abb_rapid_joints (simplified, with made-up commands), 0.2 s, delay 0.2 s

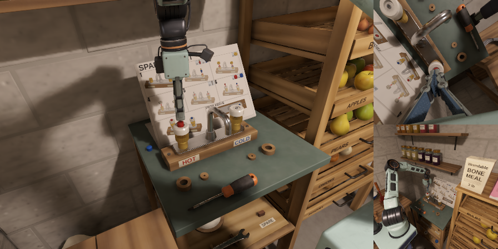R joints -56 50 -59 93 47 64 94, 535 164 165, 0 2 -100, -94 34 0, 0. Torso joints 402. Base. Camera 24 357 474, 78 -32 -54, -43 -90 -8
MoveAbsJ [-56.0,49.7,-58.6,93.4,47.4,64.4,94.2], v10, fine, tool0;
g_MoveTo 0.0;
Set_torso [402.4];
Set_base [0.0,0.0,0.0];

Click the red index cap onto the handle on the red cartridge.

MoveAbsJ [-55.8,50.2,-58.2,93.5,47.7,64.0,94.1], v10, fine, tool0;
Set_base [-0.1,-0.1,0.0];
